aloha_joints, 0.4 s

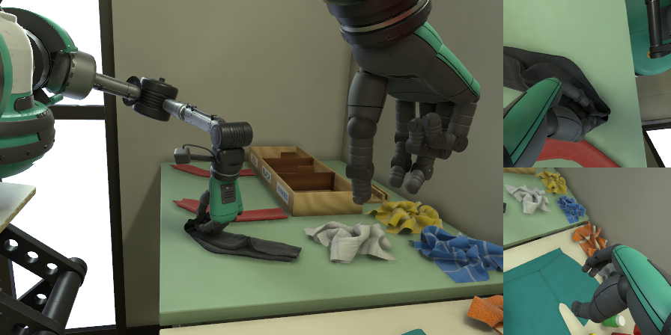R joints -4 103 23 101 112 -61 -12, 503 -380 278, -1 1 -100, 89 45 0, 49, tips 15 15 125, 23 79 126, 6 79 126, -10 40 66, -22 39 59. L joints 79 33 -87 102 73 -100 4, 394 137 32, -32 72 -62, -26 56 79, 0, tips 17 -44 122, 24 -57 125, 6 -54 124, -10 -43 56, -22 -42 51. Torso joints 219. Base. Camera 312 -685 377, 22 94 -26, 98 -21 4
[1.380, 0.582, -1.520, 1.782, 1.268, -1.752, 0.061, 0.00, 0.017, -0.044, 0.122, 0.024, -0.057, 0.125, 0.006, -0.054, 0.124, -0.010, -0.043, 0.056, -0.022, -0.042, 0.051, -0.064, 1.802, 0.397, 1.763, 1.961, -1.063, -0.210, 0.51, 0.015, 0.015, 0.125, 0.023, 0.079, 0.126, 0.006, 0.079, 0.126, -0.010, 0.040, 0.066, -0.022, 0.039, 0.059, 0.219, 0.000, 0.000, 0.000]

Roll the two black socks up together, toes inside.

[1.372, 0.581, -1.510, 1.783, 1.260, -1.726, 0.062, 0.00, 0.018, -0.058, 0.116, 0.022, -0.047, 0.121, 0.005, -0.047, 0.121, -0.010, -0.043, 0.057, -0.021, -0.041, 0.051, -0.063, 1.801, 0.397, 1.764, 1.960, -1.064, -0.209, 0.51, 0.015, 0.015, 0.125, 0.023, 0.079, 0.125, 0.006, 0.079, 0.125, -0.010, 0.040, 0.066, -0.021, 0.038, 0.059, 0.219, 0.000, 0.000, 0.000]
